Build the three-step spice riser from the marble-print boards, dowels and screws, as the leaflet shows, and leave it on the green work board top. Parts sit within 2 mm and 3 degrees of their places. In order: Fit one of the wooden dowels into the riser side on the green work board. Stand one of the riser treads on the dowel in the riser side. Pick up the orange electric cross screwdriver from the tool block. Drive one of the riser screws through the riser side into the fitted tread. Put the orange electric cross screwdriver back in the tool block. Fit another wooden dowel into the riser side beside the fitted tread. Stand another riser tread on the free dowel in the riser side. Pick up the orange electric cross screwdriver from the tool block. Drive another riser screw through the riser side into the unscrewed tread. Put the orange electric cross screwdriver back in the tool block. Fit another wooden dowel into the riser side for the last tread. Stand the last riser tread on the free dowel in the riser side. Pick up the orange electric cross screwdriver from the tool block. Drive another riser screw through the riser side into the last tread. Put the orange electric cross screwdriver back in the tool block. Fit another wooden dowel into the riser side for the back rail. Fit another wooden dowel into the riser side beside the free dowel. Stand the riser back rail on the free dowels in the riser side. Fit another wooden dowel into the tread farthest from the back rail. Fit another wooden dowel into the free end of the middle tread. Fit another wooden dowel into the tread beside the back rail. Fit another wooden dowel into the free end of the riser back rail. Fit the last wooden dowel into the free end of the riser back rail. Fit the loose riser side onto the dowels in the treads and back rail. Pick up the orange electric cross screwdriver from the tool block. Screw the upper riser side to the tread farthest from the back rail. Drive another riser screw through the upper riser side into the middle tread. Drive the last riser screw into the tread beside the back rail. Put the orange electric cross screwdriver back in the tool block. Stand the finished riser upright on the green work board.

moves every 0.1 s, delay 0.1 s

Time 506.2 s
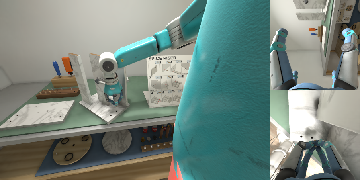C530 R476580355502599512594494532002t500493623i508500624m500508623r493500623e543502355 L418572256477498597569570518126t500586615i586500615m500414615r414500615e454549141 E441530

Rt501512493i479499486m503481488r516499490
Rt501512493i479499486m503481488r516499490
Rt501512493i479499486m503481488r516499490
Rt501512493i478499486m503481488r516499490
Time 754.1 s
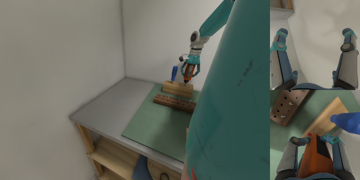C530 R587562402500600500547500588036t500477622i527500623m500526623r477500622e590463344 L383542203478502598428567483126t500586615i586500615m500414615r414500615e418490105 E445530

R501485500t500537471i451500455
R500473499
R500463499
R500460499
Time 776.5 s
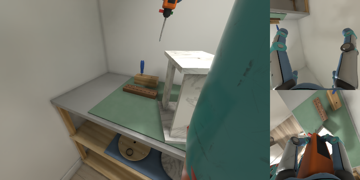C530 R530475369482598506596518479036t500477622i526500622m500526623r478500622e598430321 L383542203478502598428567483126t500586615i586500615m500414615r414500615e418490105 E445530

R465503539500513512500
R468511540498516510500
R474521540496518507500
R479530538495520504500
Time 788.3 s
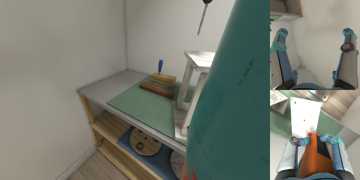C530 R555468348501600500437501578035t500477622i526500622m500526623r478500622e613436305 L383543203478502598428567483126t500586615i586500615m500414615r414500615e420490104 E445530

hold
hold
hold
hold
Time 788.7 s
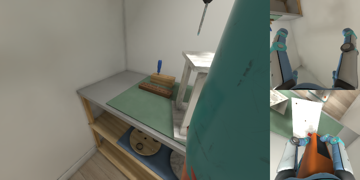C530 R556468347500600500437500578035t500477622i526500622m500526623r478500622e612436306 L383543203478502598428567483126t500586615i586500615m500414615r414500615e418490105 E445530

hold
hold
hold
hold
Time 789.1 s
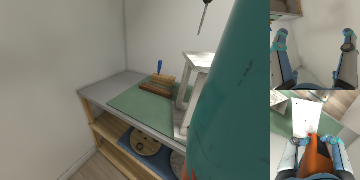C530 R556468347500600500437500578035t500477622i526500622m500526623r478500622e611436306 L383542203478502598428567483126t500586615i586500615m500414615r414500615e418490105 E445530

R496501504499501502500 B500500500
R493504508498502504500
R488511518496505506500
R482519528494509508500
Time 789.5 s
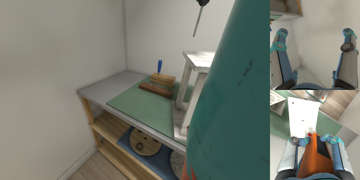C530 R553470350496600498439499579035t500477622i526500622m500526623r478500622e611436308 L383543203478502598428567483126t500586615i586500615m500414615r414500615e418490105 E445530

R481525534493512507500
R483529535493514505500
R488532534493516503500
R491533534494517501500
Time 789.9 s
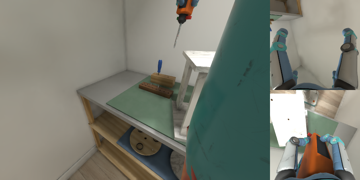C530 R545483364486598489455504589035t500477622i526500622m500526623r478500622e606438318 L383543203478502598428567483126t500586615i586500615m500414615r414500615e418490105 E445530

R493536535495517499500
R495538534495517497500
R497538532497517496500
R498538531498516496500
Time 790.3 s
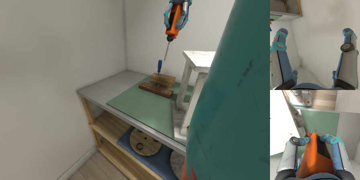C530 R543499379485598484479513597035t500477622i526500622m500526623r478500622e598442330 L383543203478502598428567483126t500586615i586500615m500414615r414500615e418490105 E445530

R499538531499516496500
R500539531501516495500
R501538530502515494500
R502537529502514494500
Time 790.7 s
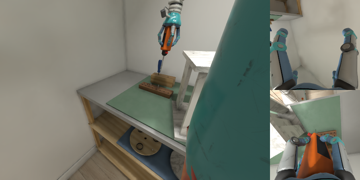C530 R542517393489598487504514599035t500477622i526500622m500526623r478500622e590449340 L383543203478502598428567483126t500586615i586500615m500414615r414500615e418490105 E445530

R502537530504514495500
R503536530505514495500
R504534529505513494500
R503531528506512495500
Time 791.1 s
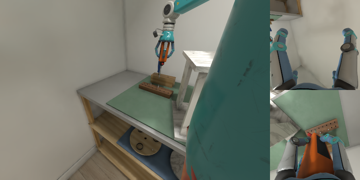C530 R543535406495600493526508596035t500477622i526500622m500526623r478500622e582459348 L383543203478502598428567483126t500586615i586500615m500414615r414500615e418490105 E445530

R502522521505509496500
R502512512503506498500
R501503505
hold
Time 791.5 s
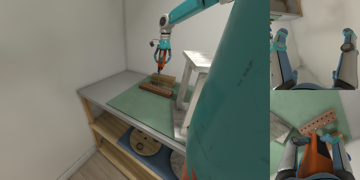C530 R544544414500600499537501593035t500477622i526500622m500526623r478500622e575467352 L383543203478502598428567483126t500586615i586500615m500414615r414500615e418490105 E445530

R500497499501500500500
R500497499
hold
hold
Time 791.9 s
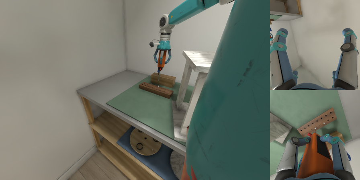C530 R544544414500600500537500593035t500477622i526500622m500526623r478500622e575467352 L383543203478502598428567483126t500586615i586500615m500414615r414500615e418490105 E445530

R501500500
R501503500
R501507499
R501511499
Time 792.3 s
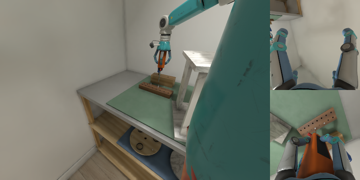C530 R544546414500600500537500593035t500477622i526500622m500526623r478500622e575468352 L383543203478502598428567483126t500586615i586500615m500414615r414500615e418490105 E445530

R501512499500499499500
R501511500
R500508500501500500500
R500505499
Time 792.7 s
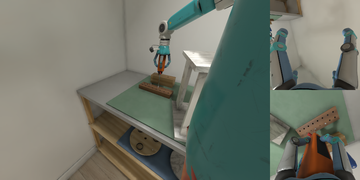C530 R544551414500600500537500593035t500477622i526500622m500526623r478500622e573471353 L383543203478502598428567483126t500586615i586500615m500414615r414500615e418490105 E445530

R501506499
hold
R500507500
hold
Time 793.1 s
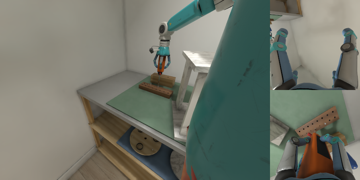C530 R544552414500600501537499593035t500477622i526500622m500526622r478500622e573472353 L383543203478502598428567483126t500586615i586500615m500414615r414500615e418490105 E445530

hold
hold
hold
hold
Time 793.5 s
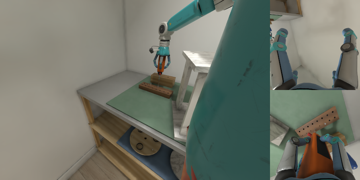C530 R544552415500600501537499593035t500477622i526500622m500526622r478500622e573472353 L383543203478502598428567483126t500586615i586500615m500414615r414500615e418490106 E445530

R501506500
hold
hold
hold
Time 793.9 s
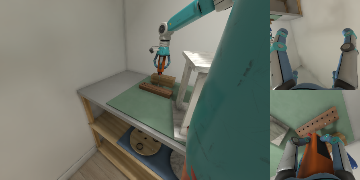C530 R544552415500600501537499593035t500477622i526500622m500526622r478500622e573472353 L383543203478502598428567483126t500586615i586500615m500414615r414500615e418490106 E445530

hold
hold
hold
R501500499e499497501
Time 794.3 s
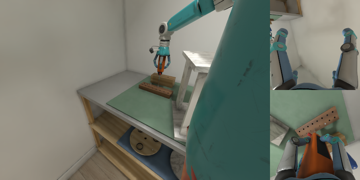C530 R544552415500600501537499593035t500477622i526500622m500526622r478500622e573472353 L383543203478502598428567483126t500586615i586500615m500414615r414500615e418490106 E445530

R501492499e500492501
R500483500
R500476499
R500474498
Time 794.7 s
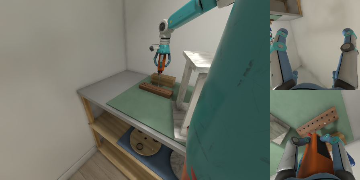C530 R544548414500600500537500593035t500477622i526500622m500526623r478500622e574469352 L383543203478502598428567483126t500586615i586500615m500414615r414500615e418490105 E445530

R501477500
R501486500
R500493500
hold
